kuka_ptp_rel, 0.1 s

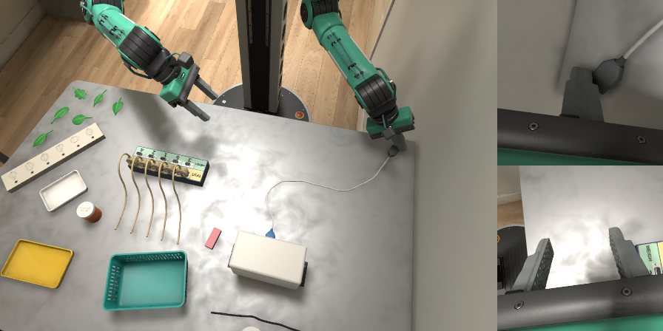R joints 25 23 -43 109 59 -80 142, 478 1 170, -1 61 -79, 100 1 0, 60. L joints -8 -6 29 107 -31 -71 156, 387 531 24, 14 62 -77, 8 -78 -62, 0. Torso joints 817. Base. Camera 937 255 810, -44 -15 -89, -25 97 -4

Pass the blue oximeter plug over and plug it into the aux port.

L: PTP_REL {A1 -0.09, A2 -0.35, A3 -0.16, A4 0.18, A5 -0.33, A6 0.02, A7 0.10}
